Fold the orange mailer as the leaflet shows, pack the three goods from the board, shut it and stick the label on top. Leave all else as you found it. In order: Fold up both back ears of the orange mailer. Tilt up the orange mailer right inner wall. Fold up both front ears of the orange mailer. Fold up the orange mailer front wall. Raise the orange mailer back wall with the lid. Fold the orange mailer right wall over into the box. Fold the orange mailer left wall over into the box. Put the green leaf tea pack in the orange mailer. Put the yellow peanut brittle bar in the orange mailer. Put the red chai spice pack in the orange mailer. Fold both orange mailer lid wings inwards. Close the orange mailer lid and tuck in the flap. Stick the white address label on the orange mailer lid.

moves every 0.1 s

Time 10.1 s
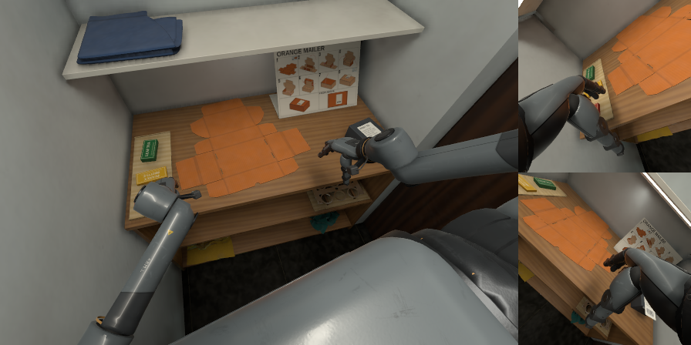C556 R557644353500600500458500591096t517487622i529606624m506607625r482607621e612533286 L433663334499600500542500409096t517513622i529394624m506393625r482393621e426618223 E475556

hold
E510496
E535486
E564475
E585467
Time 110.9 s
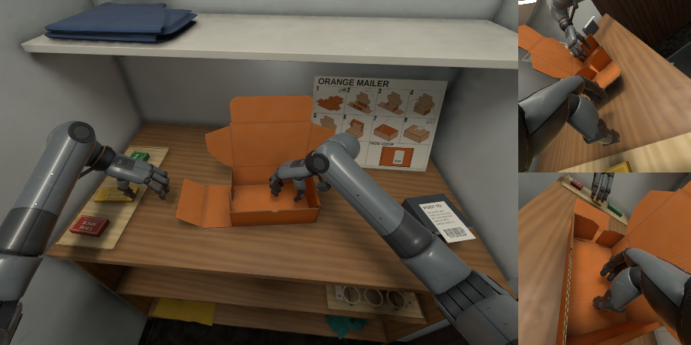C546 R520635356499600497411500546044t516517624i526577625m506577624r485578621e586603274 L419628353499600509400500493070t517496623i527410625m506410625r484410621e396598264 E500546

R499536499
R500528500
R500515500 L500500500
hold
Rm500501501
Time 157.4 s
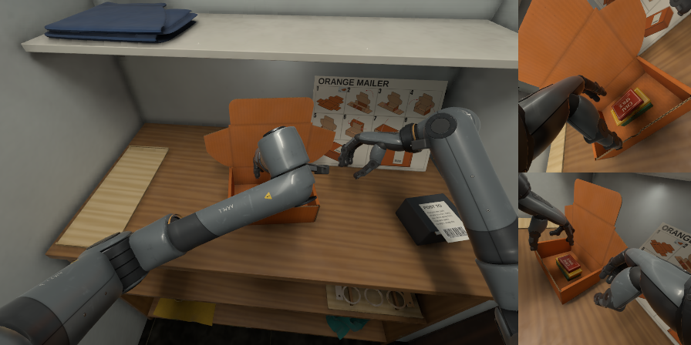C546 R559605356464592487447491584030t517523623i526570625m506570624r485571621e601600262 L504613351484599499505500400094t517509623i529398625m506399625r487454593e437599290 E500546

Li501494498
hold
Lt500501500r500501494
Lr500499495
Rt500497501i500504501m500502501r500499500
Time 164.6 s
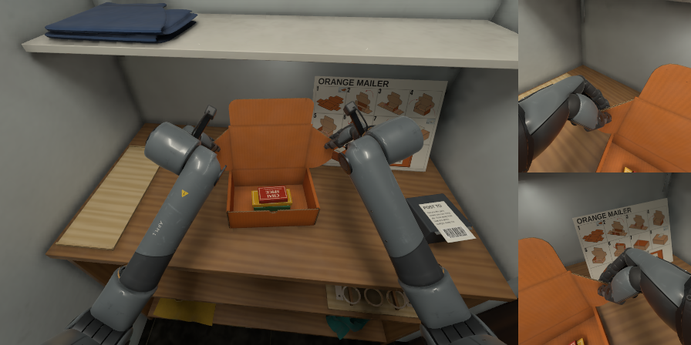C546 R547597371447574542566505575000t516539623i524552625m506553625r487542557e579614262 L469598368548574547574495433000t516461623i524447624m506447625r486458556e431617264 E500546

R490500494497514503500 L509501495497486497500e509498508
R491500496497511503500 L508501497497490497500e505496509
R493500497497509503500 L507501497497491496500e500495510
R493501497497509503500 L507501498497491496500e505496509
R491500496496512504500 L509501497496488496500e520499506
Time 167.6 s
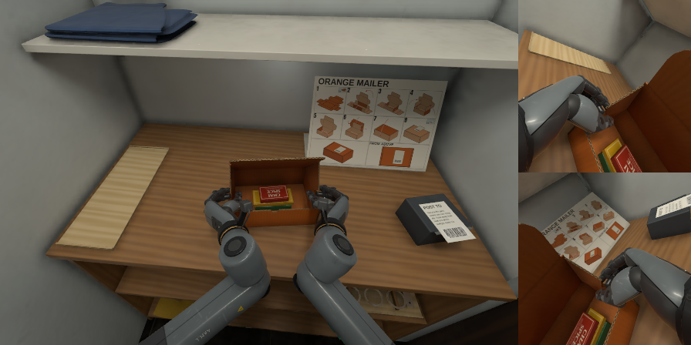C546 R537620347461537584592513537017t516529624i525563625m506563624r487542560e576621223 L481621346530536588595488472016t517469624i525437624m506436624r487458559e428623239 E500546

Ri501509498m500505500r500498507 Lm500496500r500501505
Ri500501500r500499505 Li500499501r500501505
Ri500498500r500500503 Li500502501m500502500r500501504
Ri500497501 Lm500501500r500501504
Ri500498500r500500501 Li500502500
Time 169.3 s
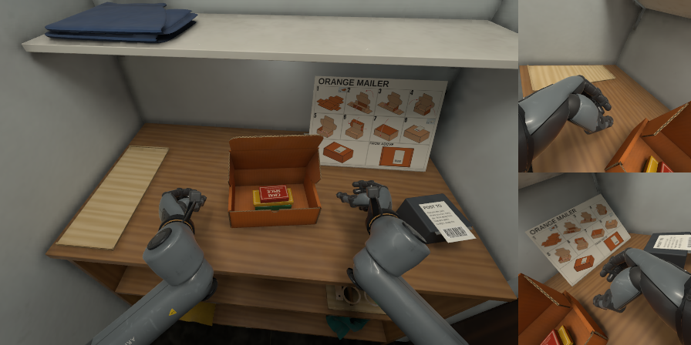C546 R559614344455557569585505552045t517517624i526578625m506578625r487540566e600607221 L457615339538560570589497454010t517467624i525441625m506440625r487460567e405614232 E500546

R528485513485481481500t500481500i502518500m500518500e549453529 L473494516484524517500t500496500i499506500m500505500e460470520
R520483514485479480500t500481500i502518500m500518500 L481496519486527518500t500496500i499506500m500505500e464467524
R511480513487477479500t500482498i501513500m500518500 L489498521489529517500t500495500m500505500e469466525
R503477511490476479500i501508500 L496500523492530516500t500495500i500503499m500504500e474465526
R497474509492475480500i501505498 L500501524494532515500t500499500i500502499m500501500
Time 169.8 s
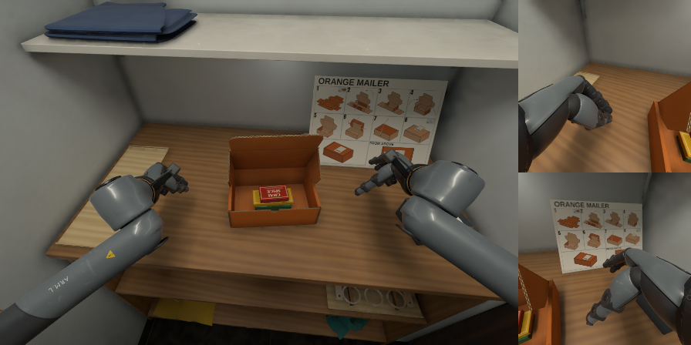C546 R569605349462586534558493581096t517490623i529603625m506605625r487540566e621581236 L448614348540586533556506417000t517461624i524448625m506447625r487460567e387596244 E500546

R494473509492474480500 L502501525495533515500t501492497i500505498m500504498r500500499
R493473509493474480500 L503502525495533515500t502481492i499510496m500509495r500500497
R493474508494475481500 L503503525495533515500t504472486i499515493m500514492
R495484504496485488500 L503503525495533514500t503479491i499512495m500509495r500500497
R498494501498494496500 L503502523495531513500t502489495i499508497m500504498r500500497
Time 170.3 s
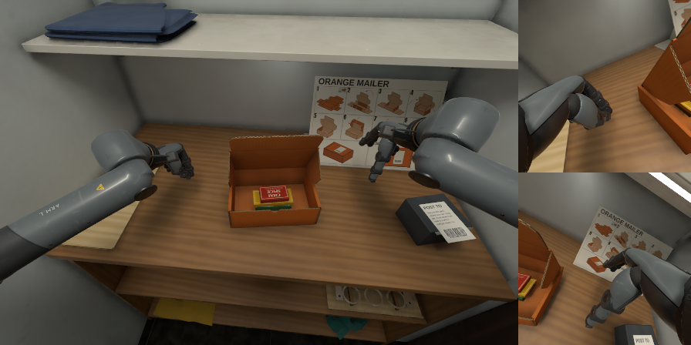C546 R566593353484598512517491598096t517488622i529602625m506607625r487540566e625563250 L449615361524597503496504400000t516456622i524449625m506451623r487460564e382580262 E500546

L503500514497520508500t501497499i500503499m500499500r500500497
Lt500501500i500501500m500498501r500500497
Lr500500497
Lr500499498
Lr500499500
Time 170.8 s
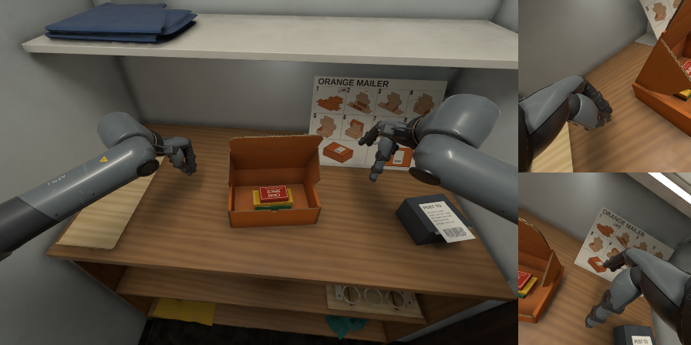C546 R566593353484598511515491598096t517488622i529602625m506607625r487540566e624563250 L449615364517598497479500402000t516459623i524448625m506449624r487459559e384577268 E500546

hold
L501501500
L500502500i500502499r500500501
hold
hold
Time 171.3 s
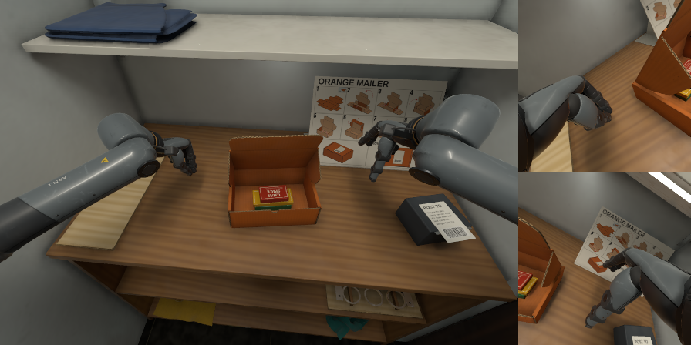C546 R566593353484598511515491598096t517488622i529602625m506607625r487540566e624563250 L449615364517598497479500402000t516459623i524448625m506449624r487459561e384577268 E500546

hold
Lm500501500
Rr500500501
Rr500498513
Rr500511538
Rr497546553
Rr495564541
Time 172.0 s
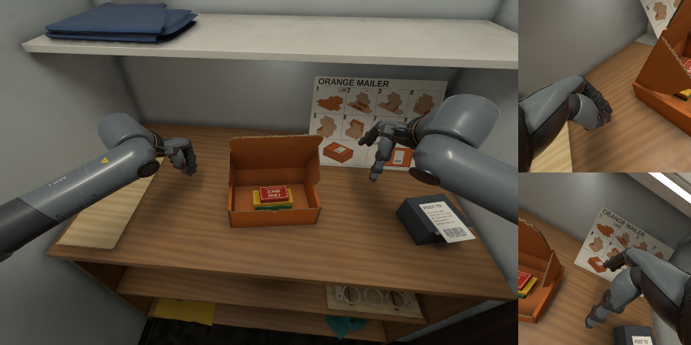C546 R566593353484598511515491598096t517487622i529602625m506607625r487549604e624563250 L449616364517598497479500402000t516459623i524448625m506450624r487459561e384577268 E500546

Rr495556517
Rr498525501
Rr499511498
R497499499501500499500 L501500502501502500500t501498499
R479493494502495495500 L506503512505514500500
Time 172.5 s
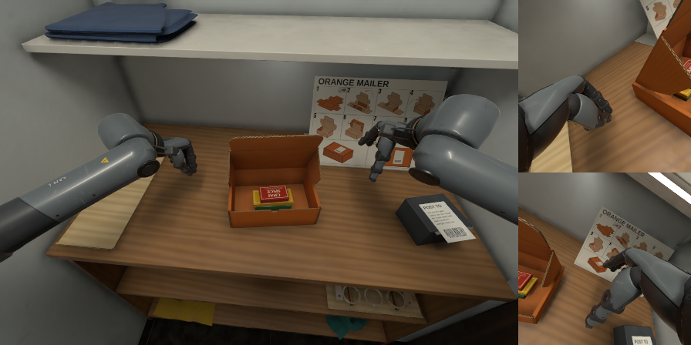C546 R566593353485598511515491598096t517487622i529602625m506607625r482605621e624563250 L449616365517598497478501402000t516459623i524448625m506450624r487459561e384577268 E500546

R458486489504490491500 L512507523509526499500
R447485488504489489500r500501500 L514509529511532498500
R446487490503490491500 L514510531512533498500
R446490494500493494500 L515509530513532499500i500502499
R446494497498496496500 L517509527513531499500
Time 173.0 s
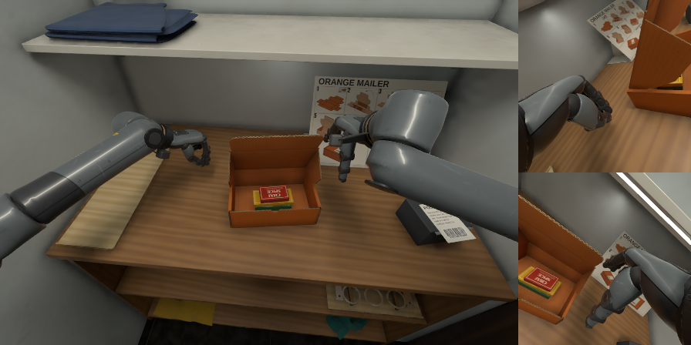C546 R541586347498599515497485599096t517487622i529602625m506607625r482607621e617567268 L457620379519598505431518430000t517459622i524448625m506450624r487459561e393579280 E500546

R445496500497498498500 L523509524513529499500
R445498502496499500500 L529510519513526499500
R445498502496499500500 L538510511513521499500
R445498501496499500500 L546511505513517499500
R445498500496500500500e454496534 L551511500513514499500
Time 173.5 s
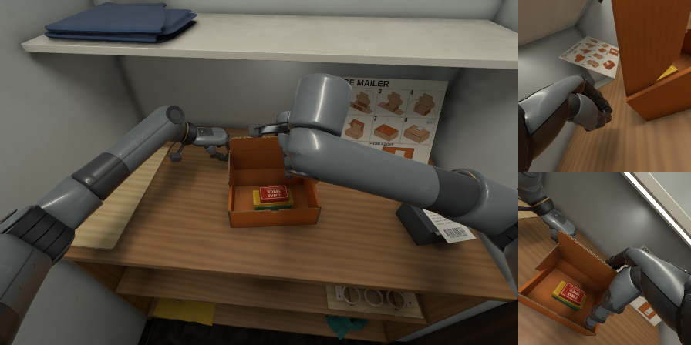C546 R511585348500600508495492600096t517487622i529602625m506607625r482607621e594571293 L475626388526595517409530473000t517459622i524448625m506450624r487459561e411583292 E500546

R449498501496500500500 L550511497512512498500
R467498501 L533507498508507499500
hold
L501499500
hold
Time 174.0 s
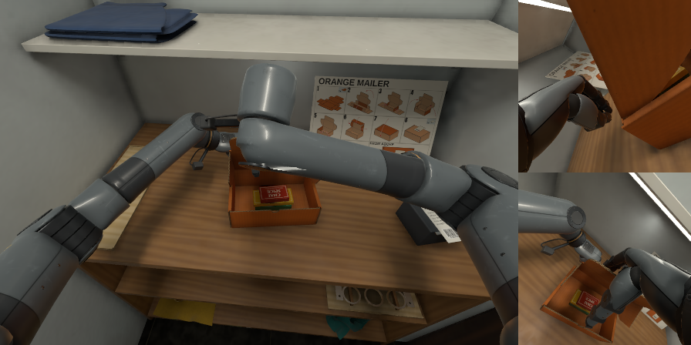C546 R497584348500600504495496600096t517487622i529602625m506607625r482607621e581569301 L489629388530592525407534487000t517459622i524448625m506450624r487459561e418586294 E500546

hold
hold
hold
L499499499
hold
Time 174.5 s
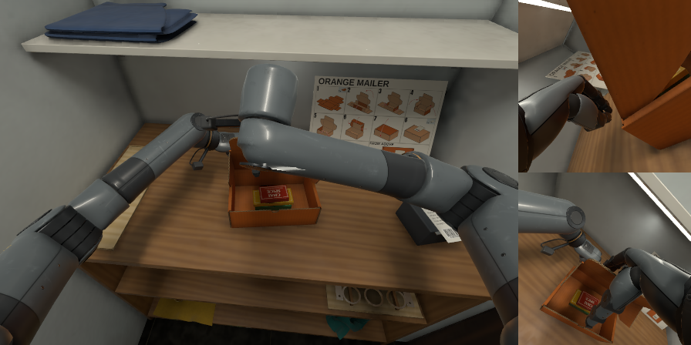C546 R497584348500600504495496600096t517487622i529602625m506607625r482607621e582569301 L489629388530592525407534487000t517459622i524448625m506450624r487459561e418586294 E500546

Lt501497500i500503499
hold
hold
R500517487496500500500 L500500496t500498499i500502499
R501533475492500500500 L501499492
R501534477492500500500 L501500490
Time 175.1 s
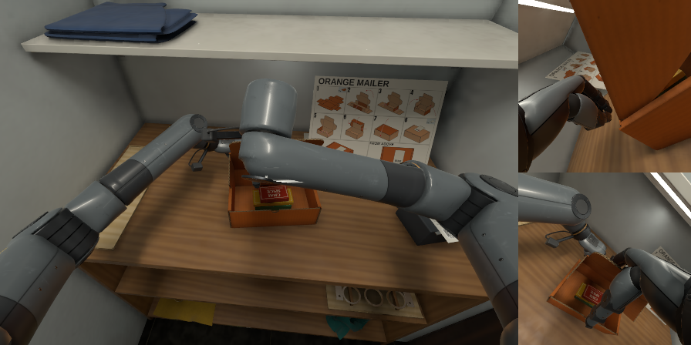C546 R497591343500600499495501600096t517487622i529603624m506607625r482607621e583573299 L489629386530592525407534487000t517459623i524448625m506450624r487459561e416587293 E500546

R501528486493500500500i500504499 L501499490
R500523493492500499500 L500500490
R500519497490500499500i500504499 L500501491
R500514501488500499500 L500501495
R500512503489500499500e495499503 L500500498
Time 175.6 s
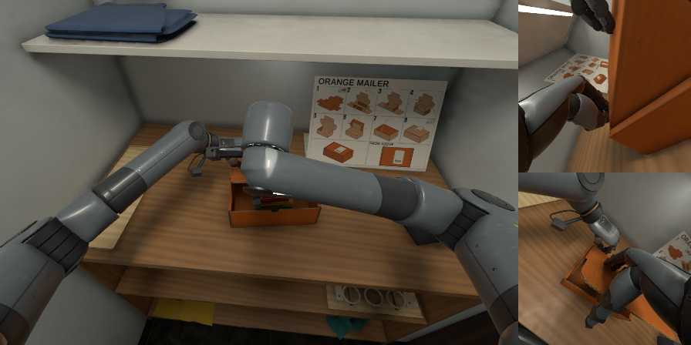C546 R497602339501599483495517598096t517487622i529607623m506608624r482607621e582578297 L489629382530592525407534487000t517459623i524448624m506450624r487459561e413588290 E500546

R500511505496500500500 Le497497500
R500511507504500500500i500501500m500497501
R501511507509500500500 Lt501493498i500505498m500502498r500500501
R501510505511500501500t500507503 Lt503482493i499511496m500507496
R501510505512501501500t501510504i500499500 Lt505472487i499516493m500512493r500500499
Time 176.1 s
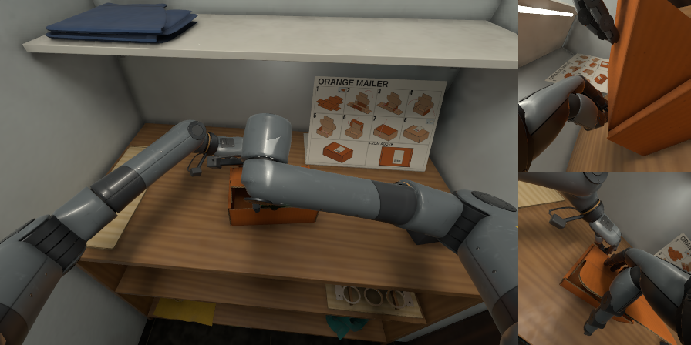C546 R497606341500600492494508600096t516479619i529607623m506607625r482607621e584579297 L489628383530592526407534487000t516457622i524448624m506450623r487459561e412587291 E500546

R501509506512501501500t501512505m500499500 L501502499m500512493r500500497
R502508507511501500500t501515506
R501508508511501500500t501516506 Li499517492r500499497
R501509508512501500500t501517506m500501500
R502508508511501500500t501516505m500501500 Lr500499498
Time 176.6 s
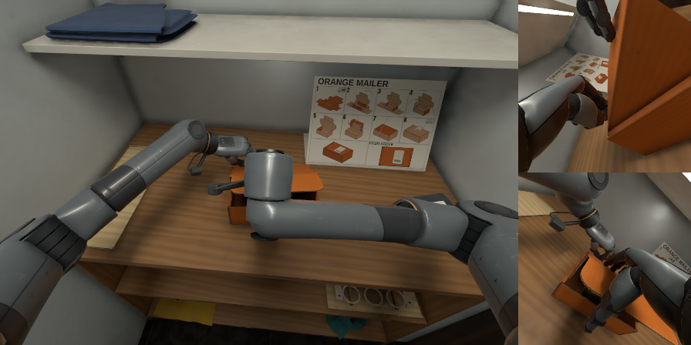C546 R496607342499599515494484599096t517483620i529607623m506607624r482607621e587581294 L488628383530592526407534486000t516455622i524448625m506451623r487458558e412587291 E500546

R502507507507501500500t501516505i500499501
hold
Rm500498500
hold
R501507506t500509502i500496501m500496501r500499500
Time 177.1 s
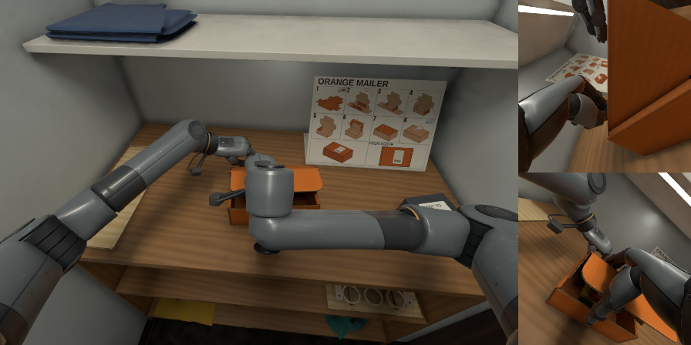C546 R497608342498597523494477597096t517490623i529609622m506610624r482608621e588582293 L489628383530592526407534486000t516455622i524448625m506451623r486458556e412587291 E500546

R501507509495501499500t500508502m500495501
R501508512492501499500t500507502i499495502r500498500
R501508511t500506502m500495502
Ri499494502m500494502r500498501
Ri499493502
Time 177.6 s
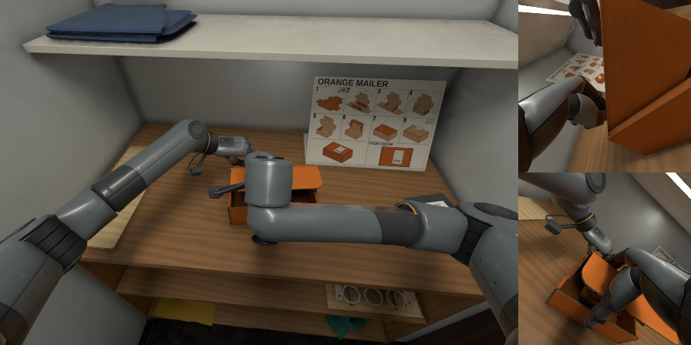C546 R496607344498598520494479598096t517486622i529609622m506610624r482608620e587581294 L488628383530592526407534486000t516455622i524448625m506451623r486458556e412587291 E500546

Ri499492502m500493502
R502510506495501499500m500493502
R502511509493501499500m500492502r500497501
R501512512491501499500i499490503
R501512512491501499500t501512504i499488504
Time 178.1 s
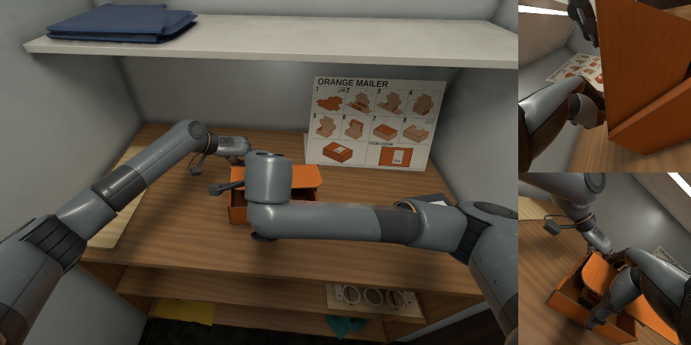C546 R496607345498598519494481598096t517484621i529608622m506609624r482608621e586581294 L488628383529592526407534486000t516455622i524448625m506451623r486458556e412587292 E500546

Ri499486505m500491503
R502515508t501515505i498484505
Rt501517505m500490503r500497501
Rt501518505i498484504
R502517510490501498500t502520506r500497501e497497503
